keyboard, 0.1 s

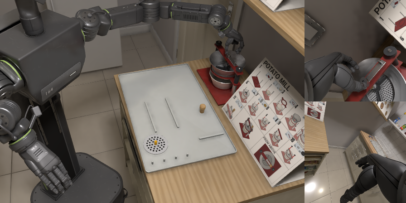R -253 693 430, 0 100 0, 84 0 -54, 81, tips 13 -10 103, 18 89 104, 3 90 105, -11 90 102, -24 88 86. L 371 809 1147, 0 100 0, -100 0 -8, 36, tips 16 -12 106, 20 -60 106, 5 -60 105, -9 -33 55, -18 -33 50. Base. Camera 1012, 0 70 71, 100 0 0

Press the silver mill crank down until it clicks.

L> a5 f1 x5 thumb -1 -2 0
